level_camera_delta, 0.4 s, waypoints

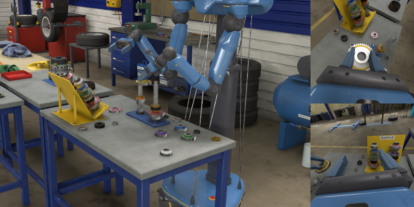R -229 422 2423, -54 31 -78, -82 0 57, 94. L -61 531 2185, -63 68 39, 52 0 85, 43. Base. Camera 815, 0 30 95, 100 -1 0

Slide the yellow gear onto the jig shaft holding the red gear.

R500500500 L560475545500508501490 B501499500
